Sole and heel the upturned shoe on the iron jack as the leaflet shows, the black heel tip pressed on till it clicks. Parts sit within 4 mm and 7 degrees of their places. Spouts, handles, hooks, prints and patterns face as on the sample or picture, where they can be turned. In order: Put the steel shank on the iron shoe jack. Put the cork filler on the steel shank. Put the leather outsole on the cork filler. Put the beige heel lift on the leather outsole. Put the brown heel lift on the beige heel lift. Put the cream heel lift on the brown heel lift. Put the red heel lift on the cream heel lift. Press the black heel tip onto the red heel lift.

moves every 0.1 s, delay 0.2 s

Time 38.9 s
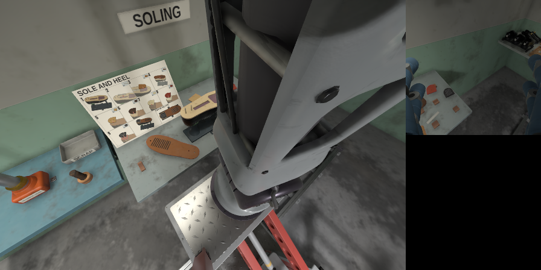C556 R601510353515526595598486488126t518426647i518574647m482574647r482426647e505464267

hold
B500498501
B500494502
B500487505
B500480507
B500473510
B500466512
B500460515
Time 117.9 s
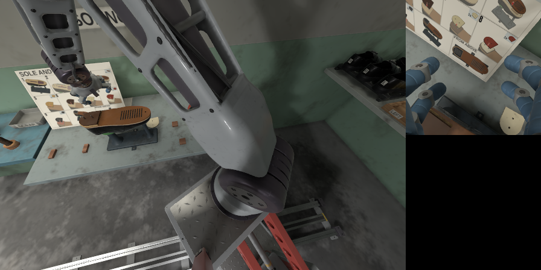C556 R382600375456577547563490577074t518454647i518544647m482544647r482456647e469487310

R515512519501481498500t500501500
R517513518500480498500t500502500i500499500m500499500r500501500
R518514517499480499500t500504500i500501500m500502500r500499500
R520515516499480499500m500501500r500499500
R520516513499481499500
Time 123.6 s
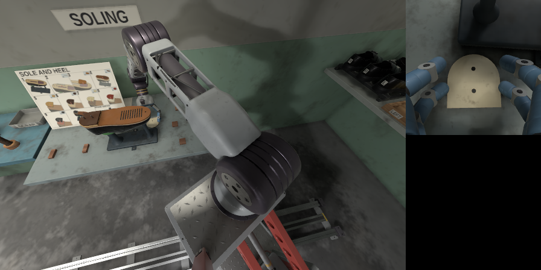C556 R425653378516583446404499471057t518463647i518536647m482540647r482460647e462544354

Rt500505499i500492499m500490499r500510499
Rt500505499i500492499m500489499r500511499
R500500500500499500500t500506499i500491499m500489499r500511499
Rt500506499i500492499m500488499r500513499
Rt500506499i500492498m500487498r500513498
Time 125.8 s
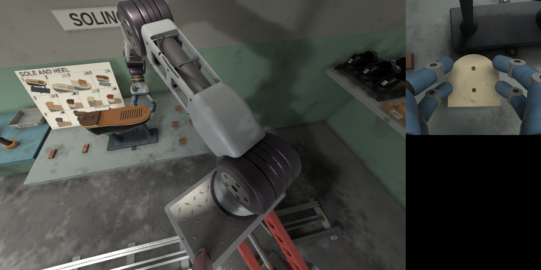C556 R420631382502584446400499494046t518469647i518531647m482536648r482464648e467528352

R487448498501520500500m500477494r500523494
R486450495501520500500m500476493r500524493
R486452491501520501500m500475493r500525493
R486454488501520501500m500474493
R486458485500520501500m500473492r500526492
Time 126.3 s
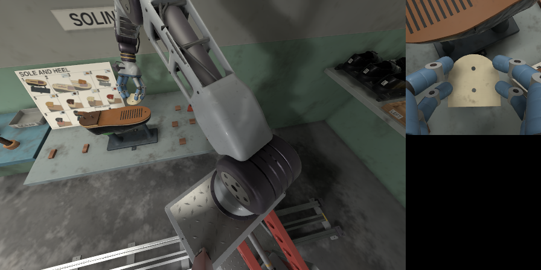C556 R412605380484586451404498529046t518469647i518531647m482536647r482464647e474509344

R485461482500520500500m500472492r500527492
R485466479499520500500m500471491r500528491
R486470477499520501500r500529491
R486475475499520501500m500470491r500530491
R486479473499520501500m500469490r500531490
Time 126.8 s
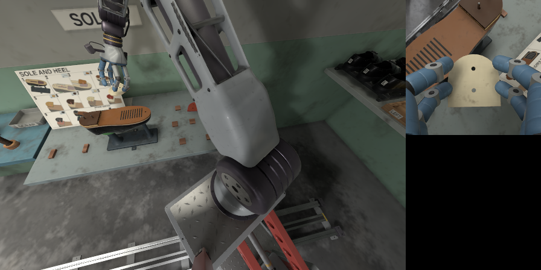C556 R404586371467585460420498561046t518469647i518531647m482536647r482464647e480492331

R486485472498520502500m500468490r500532490
R487492472498520502500m500467489r500533489
R488499472498520501500m500466489r500534489
R488505473498520501500m500465488r500534488
R490511475498519501500r500535488
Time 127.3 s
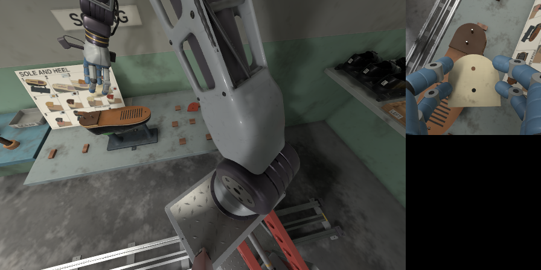C556 R397580358453584472447499585046t518469647i518531647m482536647r482464647e484481317

R491517479499518501500m500464487r500536487
R494520483499515500500m500463487r500537487
R496521488500513500500r500538487
R498519493500510500500m500462486r500538486
R499517496500507499500m500461486r500539486
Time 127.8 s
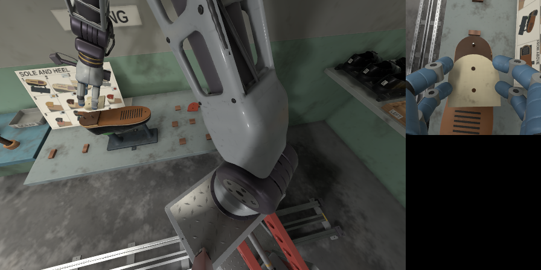C556 R393588348446583485473500596046t518469646i518531647m482536647r482464647e484478310

R500511498
R500505499500501500500m500460486r500540486
Rm500460485r500541485
Rm500459485
R500500500r500542485
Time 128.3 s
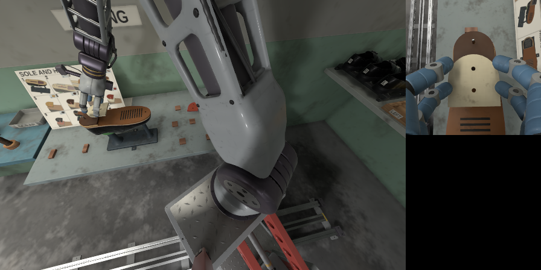C556 R393593347446583488480500598046t518469646i518531647m482536647r482464647e483479310

R499500500m500458485
R495500499
R489500498
R480501496
R474503494
R474505494
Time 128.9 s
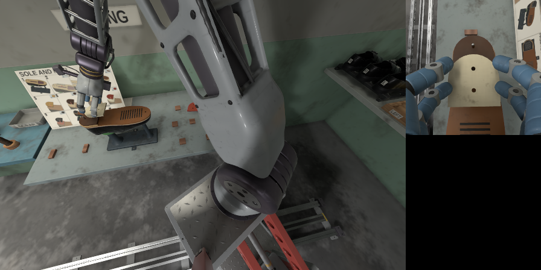C556 R389593346446583488480501598046t518469646i518531647m482536647r482464647e480480310

R478507496500501500500
R486509498
R493509499
R499507499
R500505499
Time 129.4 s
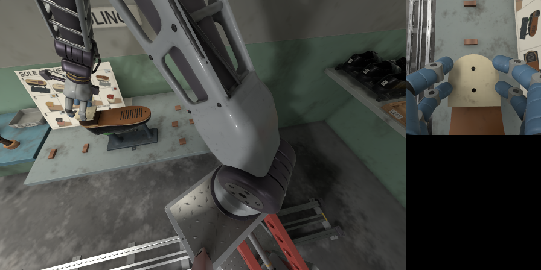C556 R379597345446583489480501598046t518469646i518531647m482536647r482464647e473484311

R500505500
R500505500
R500503500
hold
hold
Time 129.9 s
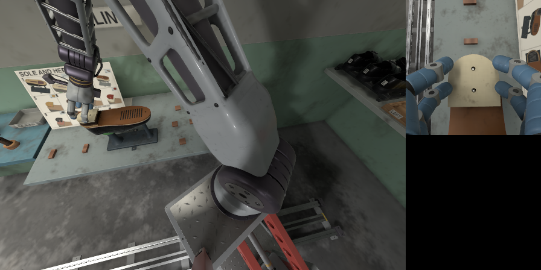C556 R379599344446583489480500598046t518469646i518531647m482536647r482464647e473485311

hold
R500503500t500495500i500505500m500462487r500538487
R500505500t500491500i500509500m500466488r500534488
R500507500t500489500i500511500m500470490r500531490
R500505500t500489500i500512500m500474492r500526492
R500503500t500489500i500512500m500479494r500521494
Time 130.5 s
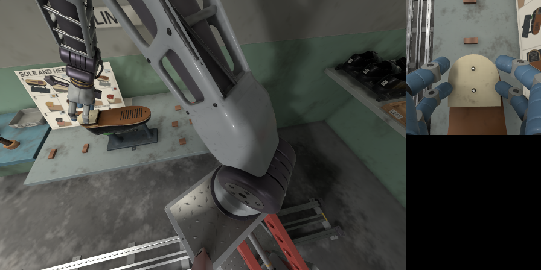C556 R379601344446583489481501598061t518461647i518538647m482536647r482464647e472486312

Rt500489500i500512500m500485496r500515496
R500500500t500488500i500512500m500492499r500508499
Rt500488500i500512500m500499501r500501501
Rt500488500i500512500m500508503r500493503
Rt500490500i500511500m500516503r500484503
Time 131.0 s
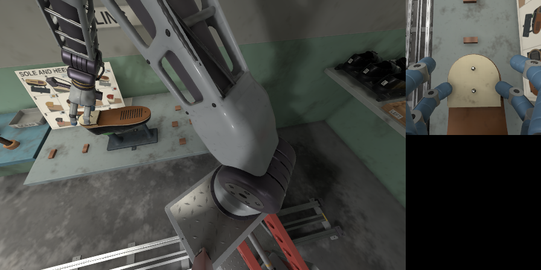C556 R379602344446583489480500598096t518444647i518556647m482536647r482464647e471486312

Rm500522502r500478502
Rt500497500m500521498r500478498
Rm500516497r500484497
Rm500510497r500490497
hold
